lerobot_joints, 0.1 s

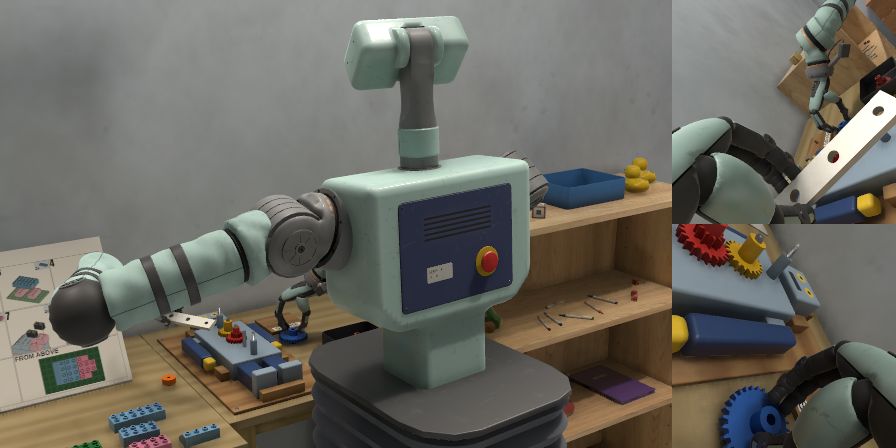R joints 50 35 -63 95 50 -64 59, 498 -43 35, 3 2 -100, 85 53 3, 24, tips 13 21 104, 20 58 105, 6 59 106. L joints 13 77 -22 110 140 -46 -54, 417 272 162, 19 -37 -91, -41 81 -42, 17, tips 13 -24 104, 20 -54 105, 6 -54 105. Torso joints 302. Base. Camera -1023 862 754, 80 -54 -27, -56 -83 -2
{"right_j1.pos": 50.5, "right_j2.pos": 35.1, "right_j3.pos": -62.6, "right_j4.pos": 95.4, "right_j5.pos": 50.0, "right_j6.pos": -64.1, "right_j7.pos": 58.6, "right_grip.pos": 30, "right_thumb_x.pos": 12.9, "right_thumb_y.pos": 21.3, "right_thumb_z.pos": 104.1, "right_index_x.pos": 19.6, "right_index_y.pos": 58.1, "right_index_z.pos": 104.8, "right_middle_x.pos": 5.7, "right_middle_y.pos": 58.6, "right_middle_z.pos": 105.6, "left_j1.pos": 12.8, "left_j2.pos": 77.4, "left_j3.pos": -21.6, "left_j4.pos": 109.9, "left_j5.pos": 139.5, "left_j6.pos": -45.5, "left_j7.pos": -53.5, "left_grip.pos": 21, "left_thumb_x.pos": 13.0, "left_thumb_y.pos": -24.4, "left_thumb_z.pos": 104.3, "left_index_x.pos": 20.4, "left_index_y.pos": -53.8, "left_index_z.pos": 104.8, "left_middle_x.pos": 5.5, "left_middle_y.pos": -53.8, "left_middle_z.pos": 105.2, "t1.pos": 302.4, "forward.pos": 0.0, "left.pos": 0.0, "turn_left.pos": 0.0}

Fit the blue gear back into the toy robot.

{"right_j1.pos": 50.1, "right_j2.pos": 34.8, "right_j3.pos": -62.7, "right_j4.pos": 94.8, "right_j5.pos": 49.3, "right_j6.pos": -63.5, "right_j7.pos": 58.4, "right_grip.pos": 21, "right_thumb_x.pos": 12.9, "right_thumb_y.pos": 24.9, "right_thumb_z.pos": 104.6, "right_index_x.pos": 19.6, "right_index_y.pos": 55.1, "right_index_z.pos": 105.9, "right_middle_x.pos": 5.7, "right_middle_y.pos": 52.5, "right_middle_z.pos": 105.5, "left_j1.pos": 12.7, "left_j2.pos": 77.4, "left_j3.pos": -21.5, "left_j4.pos": 109.9, "left_j5.pos": 139.5, "left_j6.pos": -45.5, "left_j7.pos": -53.6, "left_grip.pos": 3, "left_thumb_x.pos": 15.0, "left_thumb_y.pos": -41.9, "left_thumb_z.pos": 98.9, "left_index_x.pos": 18.9, "left_index_y.pos": -46.0, "left_index_z.pos": 102.8, "left_middle_x.pos": 5.2, "left_middle_y.pos": -44.9, "left_middle_z.pos": 101.7, "t1.pos": 302.4, "forward.pos": 0.2, "left.pos": 0.0, "turn_left.pos": 0.0}
